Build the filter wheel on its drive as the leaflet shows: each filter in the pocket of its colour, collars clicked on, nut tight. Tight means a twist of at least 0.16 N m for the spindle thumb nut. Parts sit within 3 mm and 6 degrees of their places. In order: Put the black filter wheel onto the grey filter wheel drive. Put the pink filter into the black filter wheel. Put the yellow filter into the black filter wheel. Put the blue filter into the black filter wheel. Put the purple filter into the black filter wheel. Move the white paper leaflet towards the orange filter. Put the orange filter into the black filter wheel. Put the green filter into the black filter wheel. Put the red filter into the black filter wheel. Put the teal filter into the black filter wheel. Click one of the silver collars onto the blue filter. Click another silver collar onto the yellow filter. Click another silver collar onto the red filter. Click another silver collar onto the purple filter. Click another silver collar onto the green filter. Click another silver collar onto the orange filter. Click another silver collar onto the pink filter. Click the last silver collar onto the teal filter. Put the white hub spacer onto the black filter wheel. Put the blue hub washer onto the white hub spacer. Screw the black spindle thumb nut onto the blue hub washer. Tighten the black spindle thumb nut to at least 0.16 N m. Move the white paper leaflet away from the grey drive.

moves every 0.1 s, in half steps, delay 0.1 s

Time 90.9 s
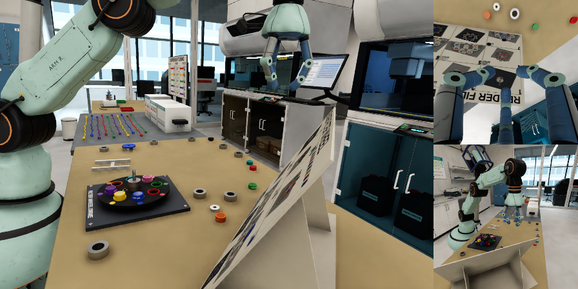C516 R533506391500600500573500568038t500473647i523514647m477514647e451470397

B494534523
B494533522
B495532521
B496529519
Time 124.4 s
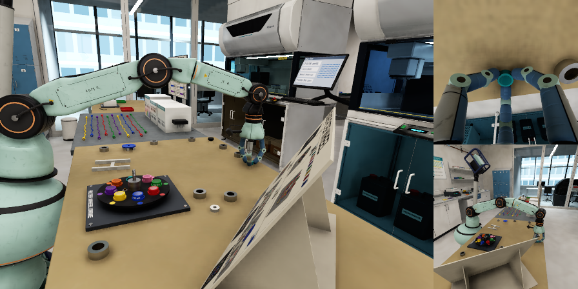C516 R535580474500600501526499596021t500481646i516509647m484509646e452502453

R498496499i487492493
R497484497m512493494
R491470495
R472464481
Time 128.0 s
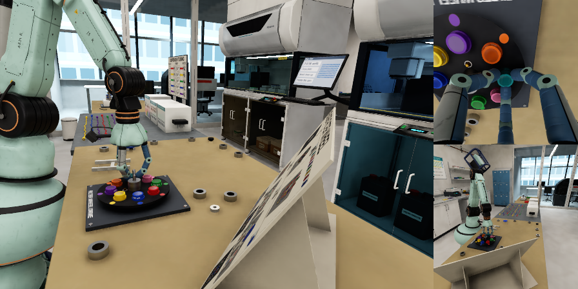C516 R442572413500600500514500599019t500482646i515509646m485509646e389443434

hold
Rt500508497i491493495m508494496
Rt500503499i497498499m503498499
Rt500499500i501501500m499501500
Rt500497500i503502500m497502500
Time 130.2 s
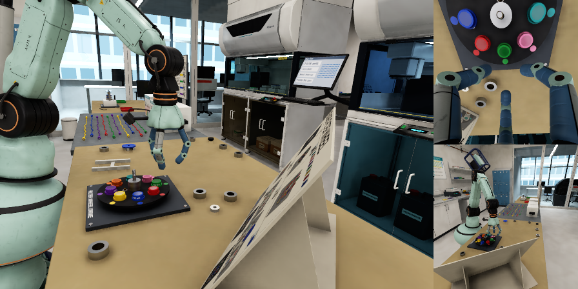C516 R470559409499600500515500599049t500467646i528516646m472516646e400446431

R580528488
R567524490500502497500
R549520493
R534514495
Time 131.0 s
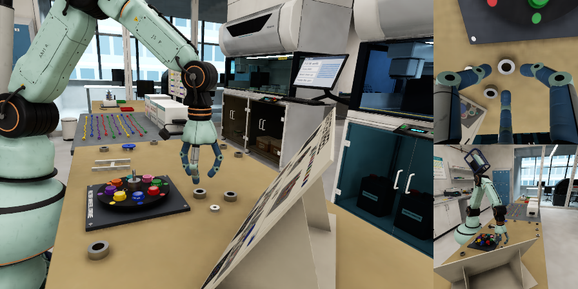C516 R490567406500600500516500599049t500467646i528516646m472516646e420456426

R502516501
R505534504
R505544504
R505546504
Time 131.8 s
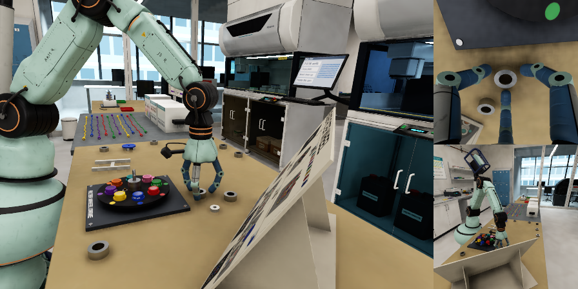C516 R491579407500600500516500599049t500467646i528516646m472516646e426460426

hold
Rt500504500i497498500m503498500
hold
Rt500504500i497498500
Rt500504500i497498500m503498500
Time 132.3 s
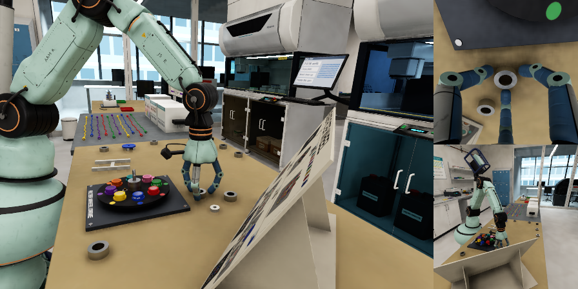C516 R491579407500600500516500599043t500471646i526515646m475515646e426461426

Rt500504500i497498500
Rt500504500i497498500m503498500
Rt500504500i497498500m503498500
Rt500504500i497498500
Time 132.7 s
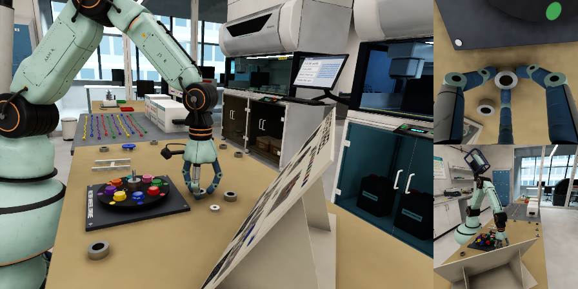C516 R491579407500600500516500599035t500476646i523513646m478513646e426461426

Rt500502500i496498500m503498500
Rt500505498i493496498m507496498
Rt500517492i479488489m521488489
Rt500528484i467481476m533481477
R498490499t500529482i465480472m535480473
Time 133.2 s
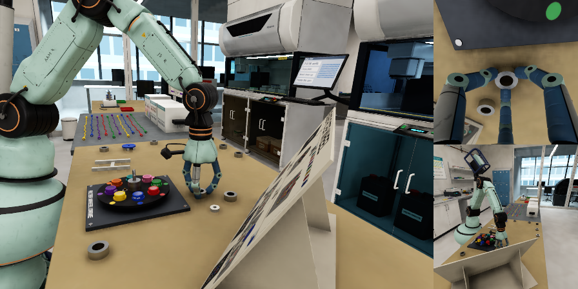C516 R491579407500600500516500599030t500479646i520512646m480511646e426461426

R494472498t500528483i465480473
R478458489t500527484i466480475
R450450475499502502500
R428450461
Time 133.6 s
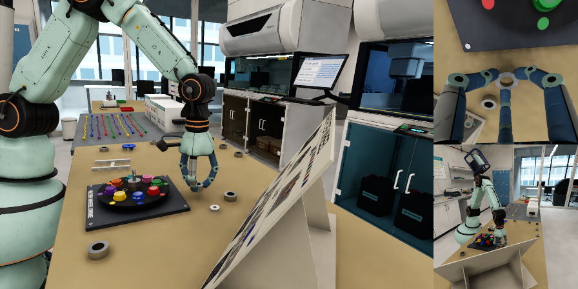C516 R487572405501600500516500599028t500480645i519512645m480511646e422458426

R413456453
R410464450500502500500
R409470449
R416484456500502503500
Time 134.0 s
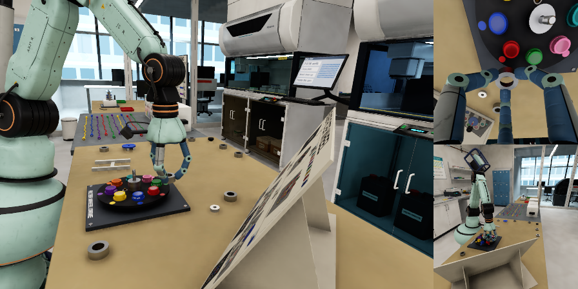C516 R468563395501600500518500598028t500480645i520512645m480511646e407449426

R430502462
R452520473m536482473
R475530486
R491526495
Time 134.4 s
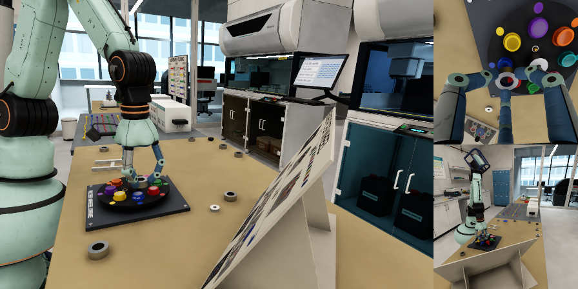C516 R455565388501600501518499598028t500480645i520511645m480511645e399446426

R497514497
hold
R500500500
hold
R501502498
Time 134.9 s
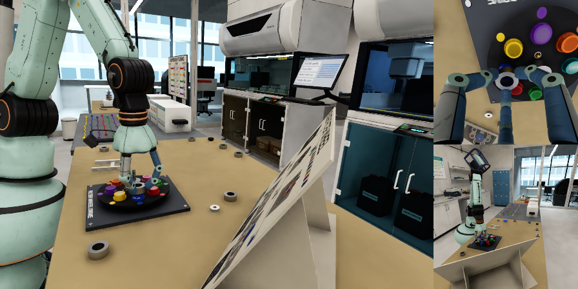C516 R454567388500600500518500598028t500480645i520511645m480512645e401447424

R500504497
R500508497
R500512497
R500514500
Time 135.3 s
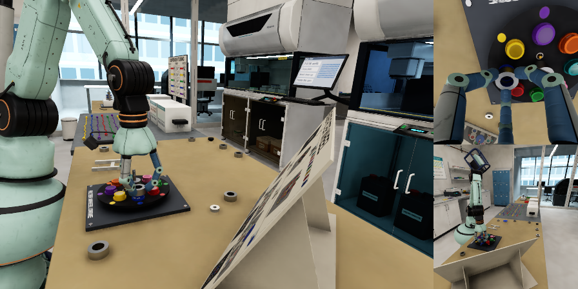C516 R454569387500600500518500598028t500480645i520511645m480512645e402447424

R500516500t500526485i465481474
R500518500
R500518500
R500518500
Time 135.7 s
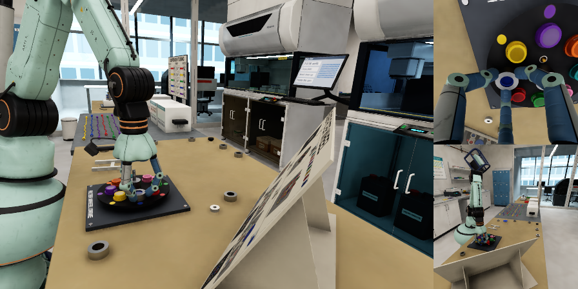C516 R454572387500600500518500598028t500480645i520511645m480512645e404448423

R499522502
R499524502t500527484m534480475
hold
hold
R500506500
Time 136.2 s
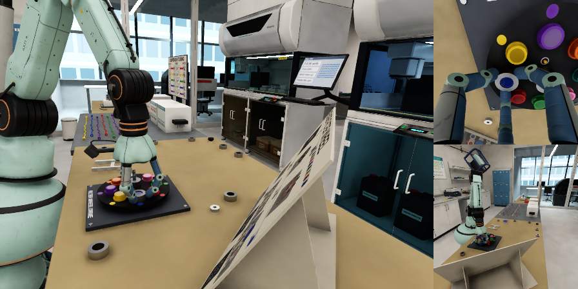C516 R454573387501600500518500598028t500480645i520511644m480511644e405448422

R500494500t500521489i473485484m527485484
R500494500t500508497i490494496m510494496
Rt500499500i500500499m499500500
Rt500497500i501501499m498501500
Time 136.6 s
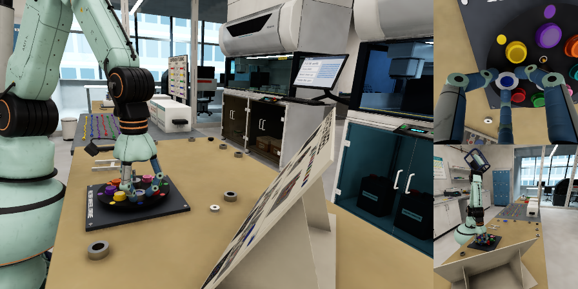C516 R454572387500600500518500598029t500480645i521511646m480512645e404448423

hold
hold
R500498500
R500482500i499499500m501499499
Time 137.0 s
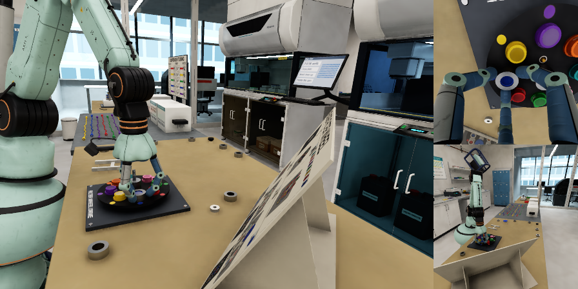C516 R454572387500600500518500598034t500477645i523512645m478513646e404448423

R503466500t500494500i504502500m496502499
R514458505t500493501i506503501m495503501
R530458511500498500500t500493501i505503501
R556468518500494500500m497502501
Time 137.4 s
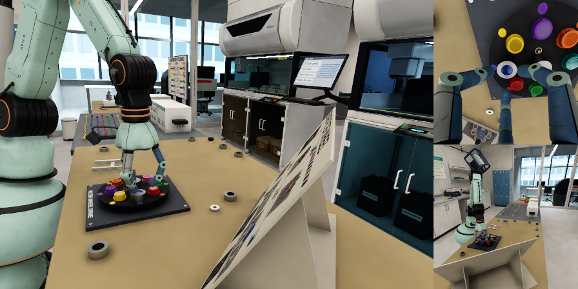C516 R457564388500600500518500598043t500471646i526514646m474515645e401446425

R578482523500492500500i501501501m498501501
R591496527500490500500
R597506529500488500500t500499500
R598512531500486500500i500501500
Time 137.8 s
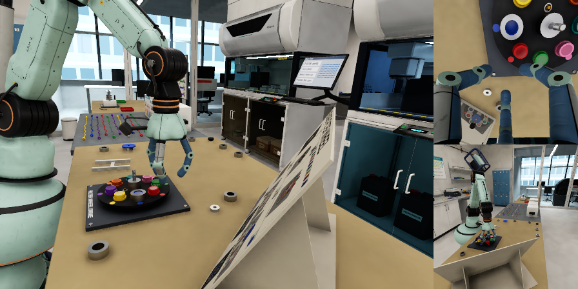C516 R474561393500600500512500599048t500468646i528516647m472516647e407449425

R600516532501486498500
R598516531501488498500
R595514528500488497500
R585514527500488497500
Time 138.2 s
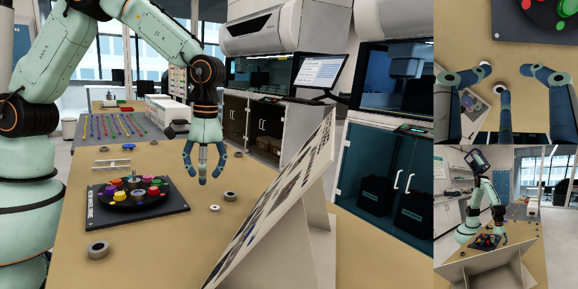C516 R496564399499600500502500600049t500468646i528516647m472516647e422458423

R575512524501492498500
R556510518501496498500
R538506512
R519502506
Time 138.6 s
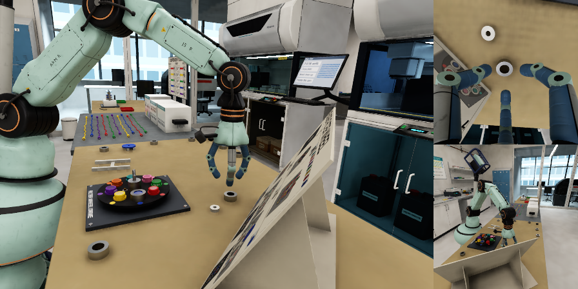C516 R511567404499600500496500600049t500468646i528516647m472516647e433467423

hold
hold
hold
R498516499
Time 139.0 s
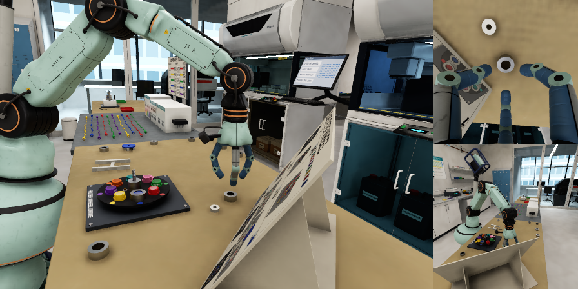C516 R512567404500600500496500600049t500468646i528516647m472516647e435468423

R498534499
R500544500
R500546500
R500538500
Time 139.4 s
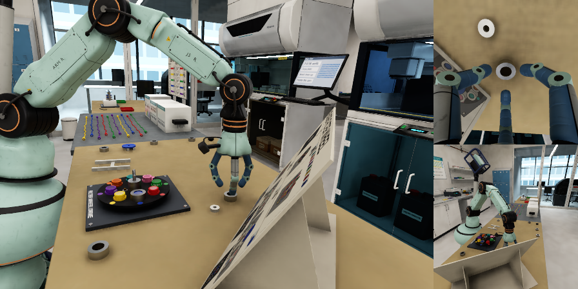C516 R512574404500600500496500600049t500468646i528516647m472516647e437470423

R499530502
R500514500
hold
hold
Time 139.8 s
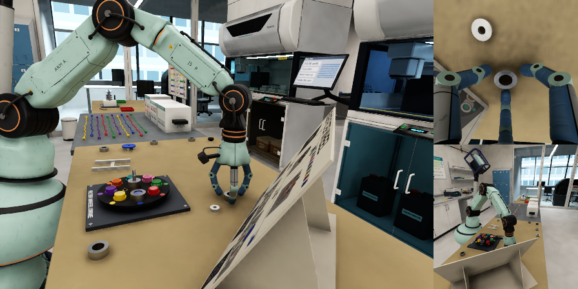C516 R512579404500600500496500600049t500468646i528516647m472516647e439473423

Rt500504501i496497500m505497500
hold
Rt500504500i496497500m505497500
Rt500506500i496498500m505497500
Rt500506500i496498500m505497500
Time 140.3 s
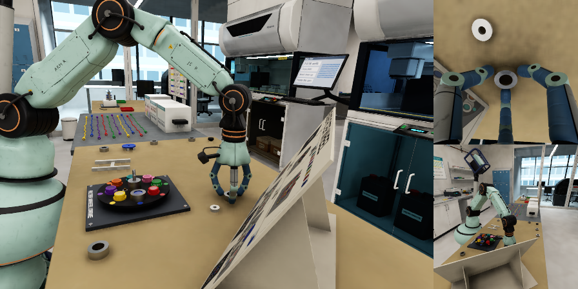C516 R512579404500600500496500600040t500471647i525514647m476514647e439473422

Rt500505500i496498500m505497500
Rt500501500i495498500m502499500
Rt500512495i486492493m515492492
Rt500524488i473484482m528484481
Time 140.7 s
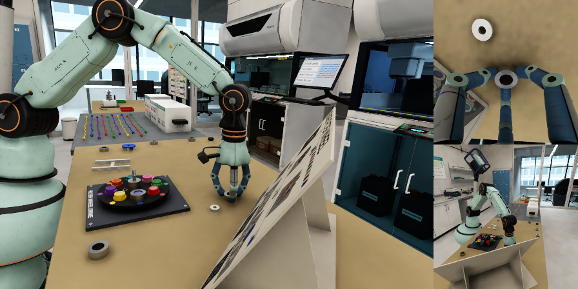C516 R512579404500600500496500600032t500476647i521512647m480512647e439473423

Rt500528484i468481477m533481476
R500498500t500523488i474485483m526485483
R497484500t500522489i475484484
R491468498
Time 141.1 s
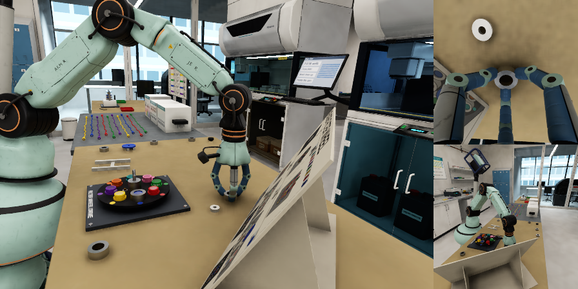C516 R512579404500600500496500600029t500478646i520512646m481510646e439473423

R470456492500498500500
R444452485500494500500
R424454481500492500500
R414460477500490500500t500523488i473483482m528484482
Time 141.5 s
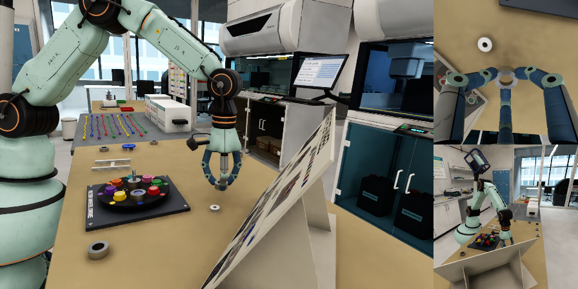C516 R503569402501600500494500600029t500478646i520512646m481510646e432465423

R408466475499488502500t500526486i470481479m531482479
R405470475499488502500t500529484i467479475m534481475
R405476475500488503500t500530482i466478473m535480473
R405484475500488503500
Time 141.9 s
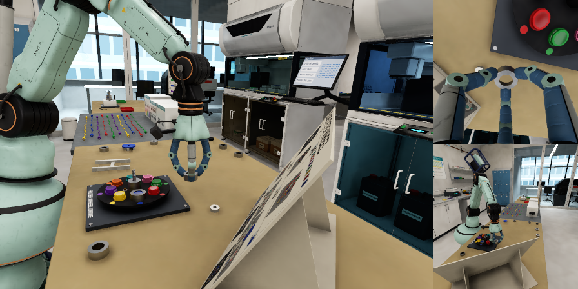C516 R483562397501600500485500599028t500478646i520512646m482510646e416453424

R405490475500490503500
R402496475499490502500
R403504474499488502500
R405508475500488503500
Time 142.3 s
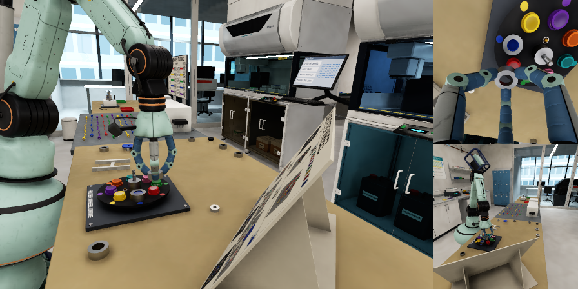C516 R461560392501600500477500597028t500478646i520512646m482511646e401447426

R418516478500492503500
R435526483499496502500
R460530488t500527485i468479476m533481476
R481528494t500528484i467478475m533481475
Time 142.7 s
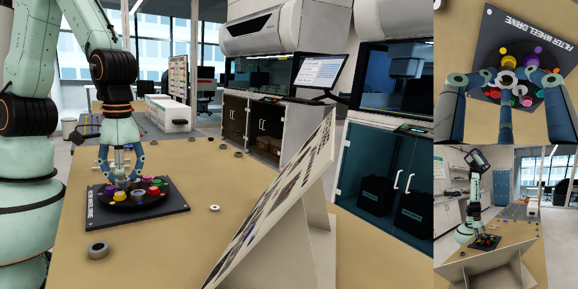C516 R445564387501600500472500596028t500478646i520512646m482511646e393444428

R493518499t500527485i468479476m533481477
Rt500522489i474482483m526485484
Rt500521489i475483483
hold
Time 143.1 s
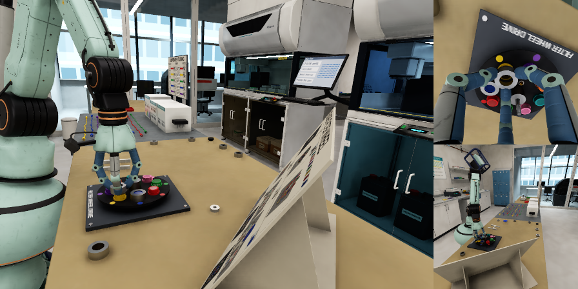C516 R443567387500600500472500596029t500478646i520512646m482511646e395444427

R501502498
R503510500
R503516500
R502518501
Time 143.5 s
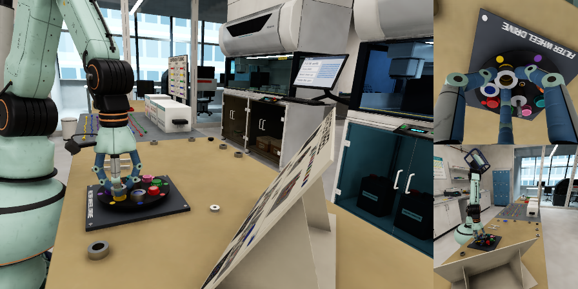C516 R444569387500600500472500596029t500478646i520512646m482511646e395445426

R500518500
R500518500
R500516500
R500520500t500525487i471481480m528483481
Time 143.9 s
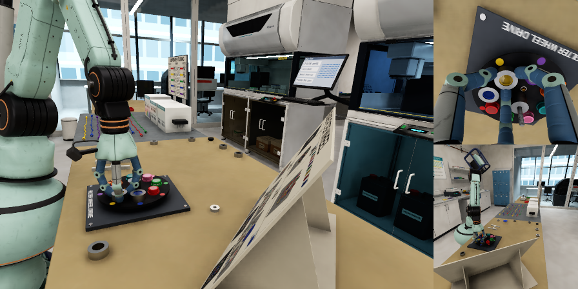C516 R444572387500600500472500596029t500478646i520511645m482511645e398445425

R500524500t500527485i468480477m531481478
R500522500t500530482i465480474m535480473
Rt500530483m534480474
Ri465480475
hold
R498516499
R498504499
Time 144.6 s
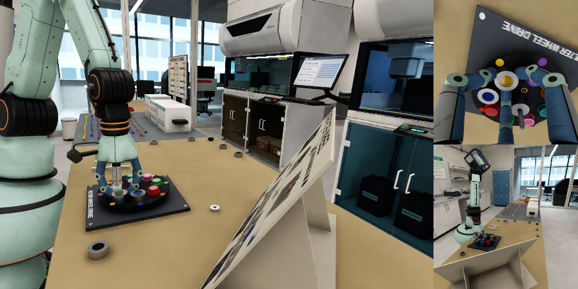C516 R444573387501600500472500596028t500478645i520512645m483511644e399446424

R500494500t500523488i472484483m527484482
R500494500t500508497i490494496m510494496
R498496499t500499500i501500500m500500499
Rt500497500i502501500m498501499
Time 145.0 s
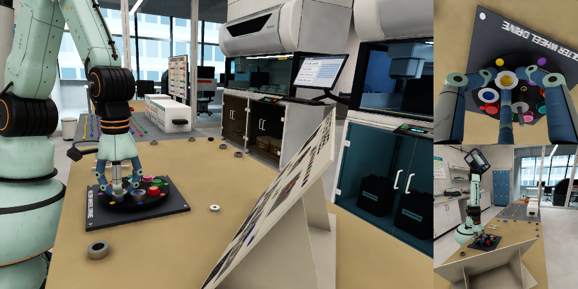C516 R444572387500600500472500596029t500478645i521512645m482511646e398446425

Rt500497500i503501500m498501499
hold
hold
Rt500499500i499499500
R500498500
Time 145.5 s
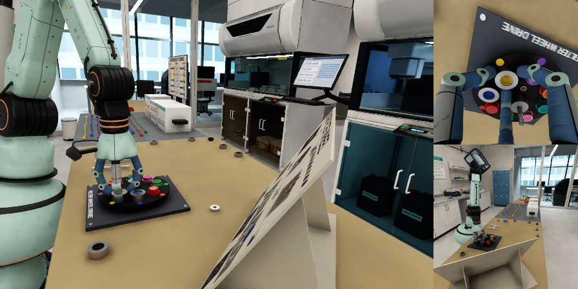C516 R444572387500600500472500596036t500474646i524514646m479513645e398445425

R500482500
R502466501t500496500i502502500m496502500
R511452509t500495500i504502500m494503501
R525444520
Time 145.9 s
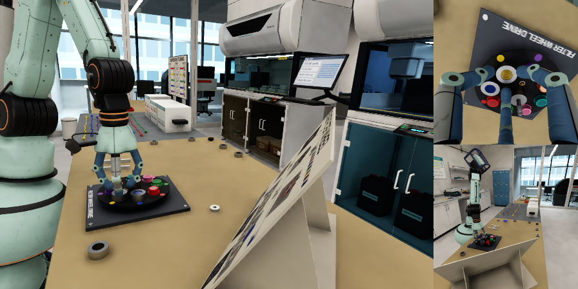C516 R444567387500600500472500596040t500471646i524514646m477514645e395445427

R545448534t500497501i503502501m496502501
R563460547500498500500
R569474555502496501500
R569486561503496500500
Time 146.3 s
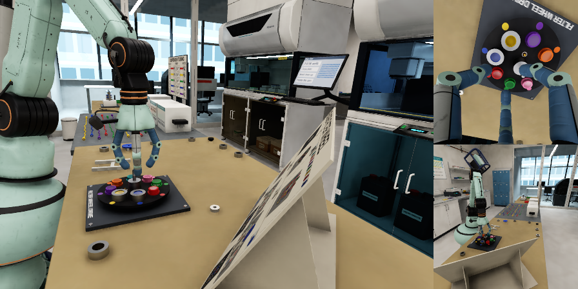C516 R455556395500600499471501596048t500467647i527516647m473516646e392444430

R567496567501496498500i501500500
R566500577501496498500
R565504581501496498500
R563508582501496498500
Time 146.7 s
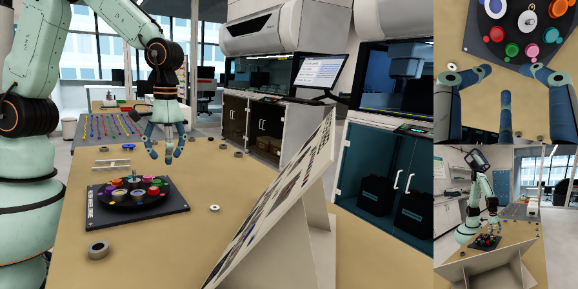C516 R470555411500600499468501595049t500467647i528516647m472516646e398446431

R561510585503496500500
R558510586503496500500
R559510587501496498500
R558512588501496498500
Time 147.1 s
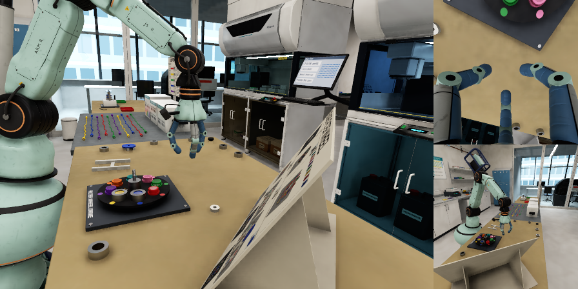C516 R483557429500600499465501594049t500467647i528516647m472516646e407450434

R557514587503496500500
R557514587501496498500
R557514587501496498500
R555514589501496498500
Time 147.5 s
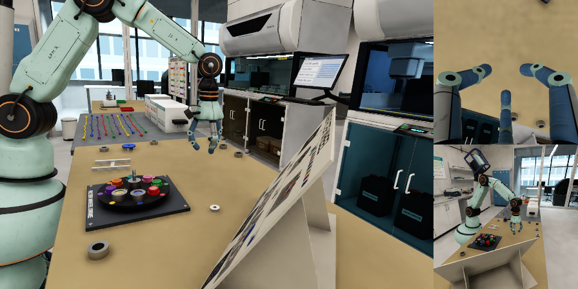C516 R496560448500600499463501593049t500467647i528516647m472516646e418456440

R555514589503496500500
R555514589503496500500
R554514587501496498500
R554514587501496498500
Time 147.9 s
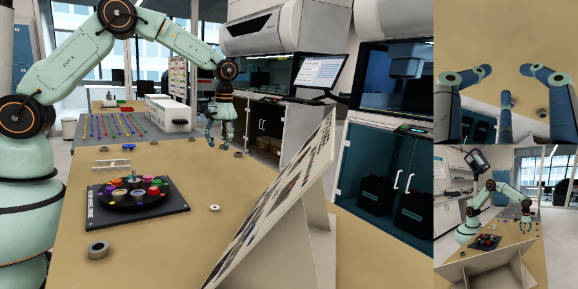C516 R508562468499600499460500592049t500467647i528516647m472516646e429466448

R554514587501496498500
R552514586
R548514579501498498500
R540512567
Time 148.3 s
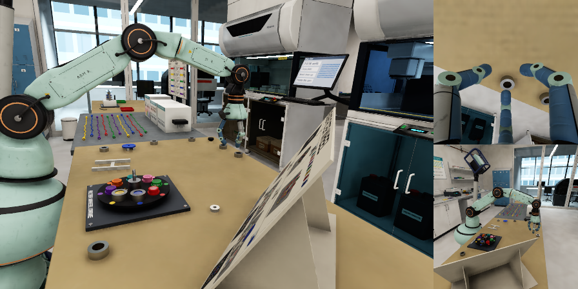C516 R520565487499600499458501591049t500467647i528516647m472516646e439482457

R529508549
R520506531
R511504518
hold
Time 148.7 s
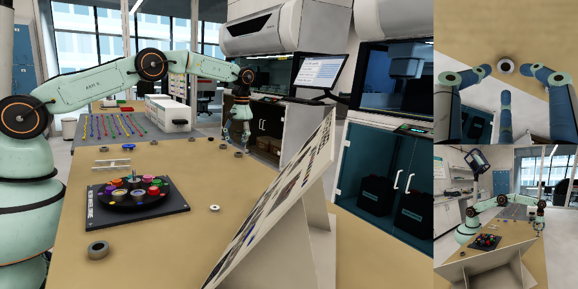C516 R526567497500600499457501590049t500467647i528516647m472516646e446497463

hold
hold
hold
hold
R503500500
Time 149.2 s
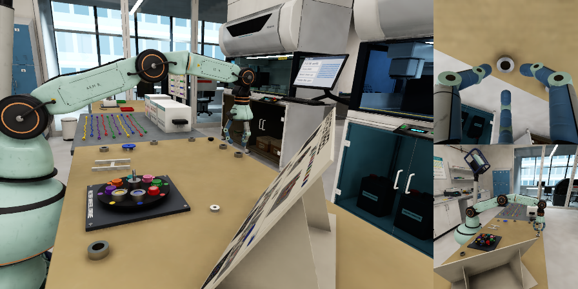C516 R526567497500600500457500590049t500467647i528516647m472516646e446498463

hold
R501500498
hold
hold
R498516499
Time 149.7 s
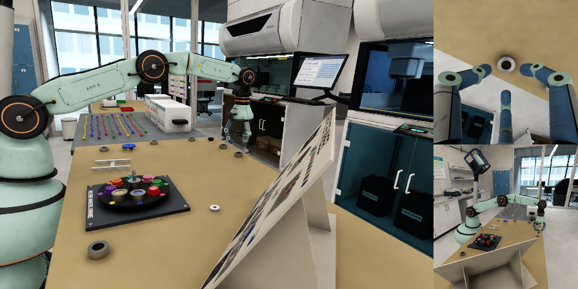C516 R526567497500600500457500590049t500467647i528516647m472516646e447499463

R497532500
R499544502
R500546500
R498540499
